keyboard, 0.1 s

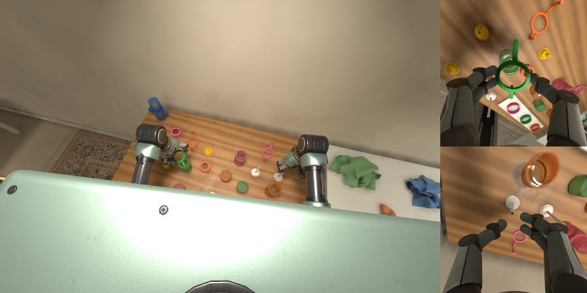R 301 733 237, 0 100 0, -99 0 -10, 22, tips 0 -20 145, 12 19 147, -12 18 147. L -184 702 282, 13 99 10, 81 -16 56, 53, tips 0 35 145, 12 -35 146, -12 -35 146. Base. Camera 874, 0 91 42, 100 0 0

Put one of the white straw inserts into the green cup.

L> x15 B 0 1 0.0
